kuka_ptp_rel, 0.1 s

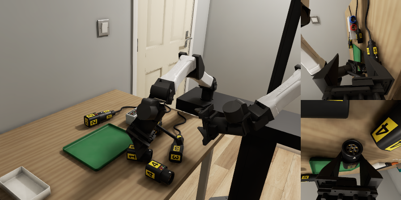R joints 3 62 47 49 113 68, 643 -300 830, 37 -37 -85, 89 39 22, 54. L joints 36 54 72 -8 37 68, 442 -173 940, -4 -96 -28, -1 28 -96, 75. Camera 1228 149 1385, -74 -53 -41, -59 80 4

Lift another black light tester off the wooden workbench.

R: PTP_REL {A1 -0.53, A2 -2.68, A3 0.58, A4 2.07, A5 -1.74, A6 -2.84}
R: GRIP(44.0)
L: PTP_REL {A1 0.83, A2 2.23, A3 -2.28, A4 1.62, A5 -1.61, A6 -1.02}
L: GRIP(74.4)
